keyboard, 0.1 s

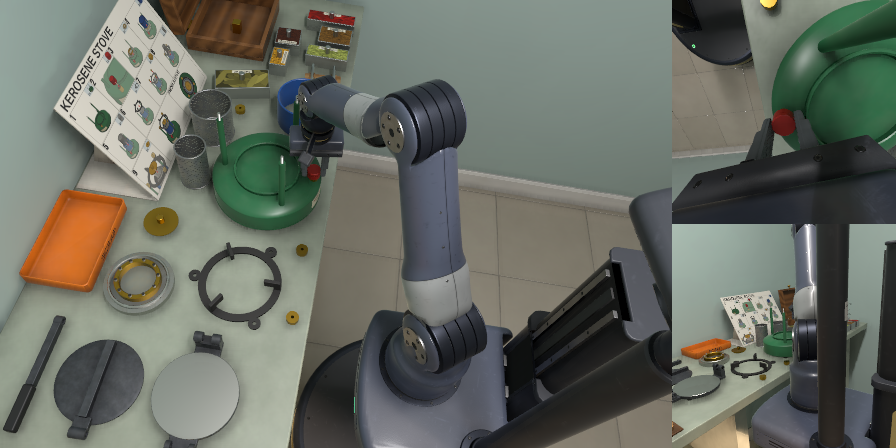R 37 937 744, 0 100 0, -100 0 -4, 31. Base. Camera 1035, 8 84 54, 100 -9 0

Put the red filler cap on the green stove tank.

> q10 z15
